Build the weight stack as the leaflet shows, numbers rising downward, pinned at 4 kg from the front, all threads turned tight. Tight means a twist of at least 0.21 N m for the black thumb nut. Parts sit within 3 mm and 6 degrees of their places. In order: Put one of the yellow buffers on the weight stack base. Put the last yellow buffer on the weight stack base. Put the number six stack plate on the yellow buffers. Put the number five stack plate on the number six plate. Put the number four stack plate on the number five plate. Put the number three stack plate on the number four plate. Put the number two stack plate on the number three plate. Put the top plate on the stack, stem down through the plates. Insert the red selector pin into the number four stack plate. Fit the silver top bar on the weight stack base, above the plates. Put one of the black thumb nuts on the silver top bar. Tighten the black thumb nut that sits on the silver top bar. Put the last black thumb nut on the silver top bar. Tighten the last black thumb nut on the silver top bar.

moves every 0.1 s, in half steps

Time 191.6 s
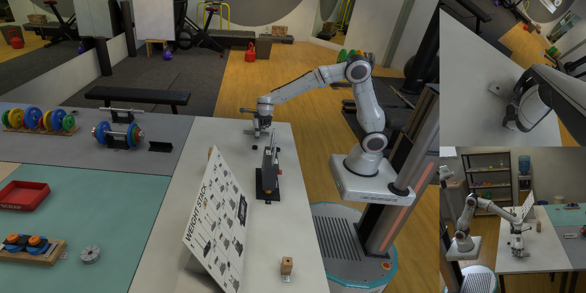C534 R557703583500600500515500599022t524536655i524598656m509562605r486557594l469555585e645588529

hold
Ri500495500
Rt499496499i500495500
Ri500495500
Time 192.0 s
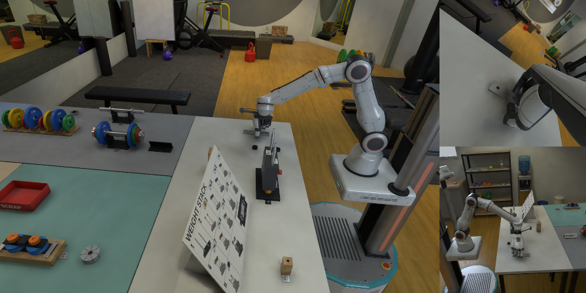C534 R557703583500600500515500599017t524539654i524593656m509562605r486557594l469555585e646588529

Rt500496500i501496501
Rt501505499i501496499m500500499r500500499l501500499
Rt501512497i501492496m500500496r500500496l501501496
Rt502516495i502489494m500500495r500500496
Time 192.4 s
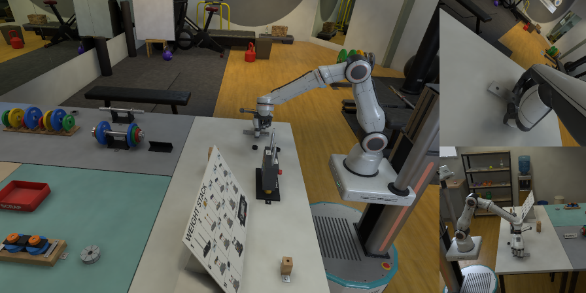C534 R557703583500600500515500599013t524541654i525589655m509562602r486557591l470556582e645588529

Rt501513496m500500495r500500496l501501496
R503486501t501514496i502487495m500500495r500500496l501501497
R502472499500498500500m500500496r500500496l501501497
R501450497m500500496r500501496l500501497
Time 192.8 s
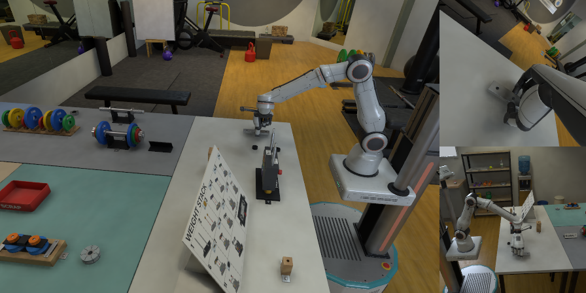C534 R558700583500600500514500599012t524542654i525589656m509562596r486557586l470557578e647587529

R499430489500494500500m500500496r500501496l500500497
R490418467499482498500m500500496r500501496l500501497
R484418440499472498500m500500496r499501496l500501497
R482426428499466498500
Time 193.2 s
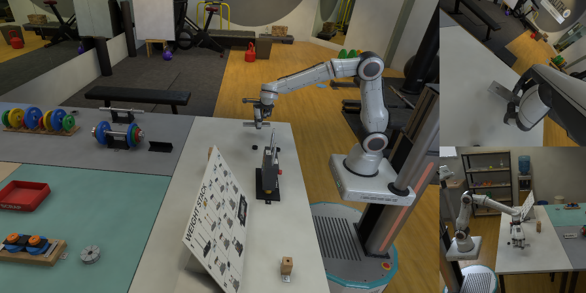C534 R555683573501600500499500600012t524542654i525589656m509562591r486558581l469559574e655583526

R481434423499462498500m500502498r499502498l500501498
R483440422499462498500
R484442419499462498500
R487442417497462499500m500501499r500502499
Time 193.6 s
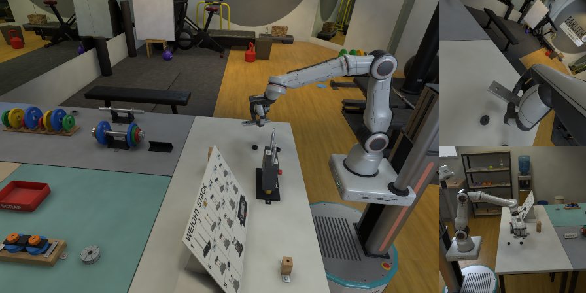C534 R551670556503600501470500595013t524542654i525589656m509564590r485560580l469559572e664580522

R489442416497462502500
R492440413497462502500
R493440412497464502500
R495440411495464503500
